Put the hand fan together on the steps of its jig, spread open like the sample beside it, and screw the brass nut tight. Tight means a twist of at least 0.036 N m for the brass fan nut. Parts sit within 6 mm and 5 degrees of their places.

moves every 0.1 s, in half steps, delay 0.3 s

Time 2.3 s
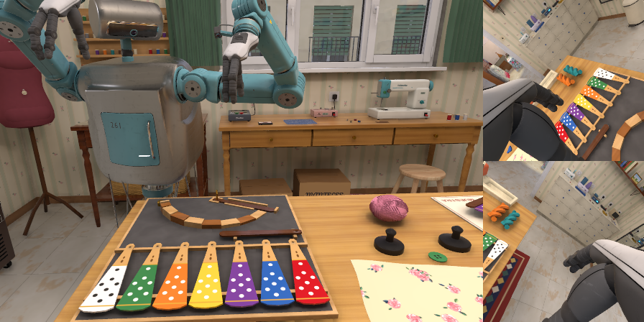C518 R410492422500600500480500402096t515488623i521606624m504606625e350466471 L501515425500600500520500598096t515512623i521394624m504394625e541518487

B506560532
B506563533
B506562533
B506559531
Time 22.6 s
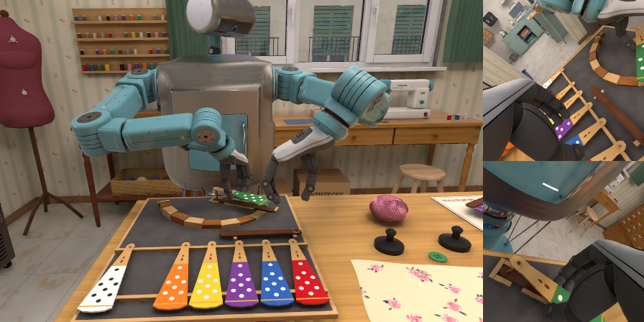C518 R495582439505600495562501578028t515521625i521562625m504565625e410538429 L523559382500600500600500503041t515481624i521425625m504425625e578525441

R500508500
hold
hold
hold
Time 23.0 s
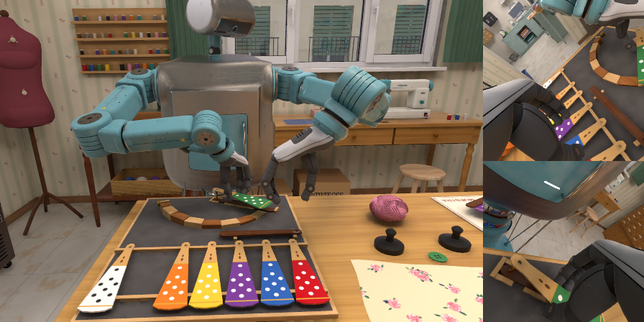C518 R495583439505600495562501578028t515521625i521562625m504565625e410538429 L523559382500600500600500503041t515481624i521425625m504425625e578525441

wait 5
R498494500
R498490500
R500492500
hold
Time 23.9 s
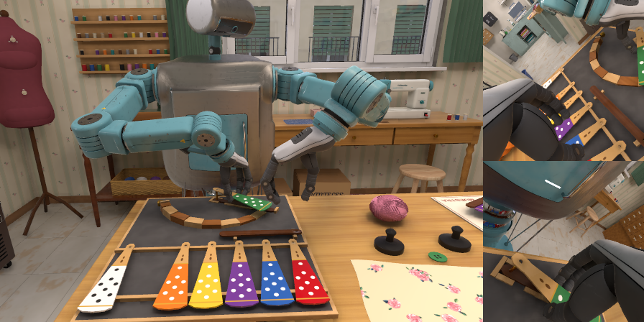C518 R495583439505600495562501578028t515521625i521562625m504565625e410538429 L523559382500600500600500503041t515481624i521425625m504425625e578525441

R500502500
R500506500
R500508500
R500506500
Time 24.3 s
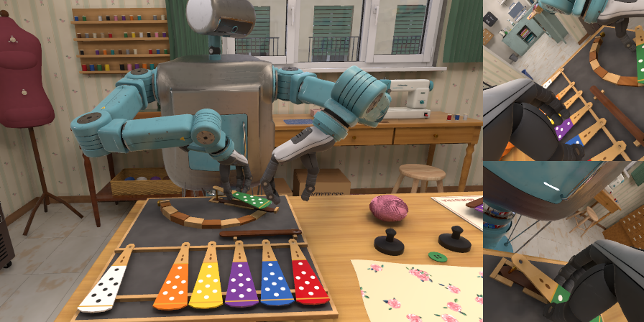C518 R495582439505600495562501578028t515521625i521562625m504565625e410538429 L523559382500600500600500503041t515481624i521425625m504425625e578525441

hold
hold
hold
hold
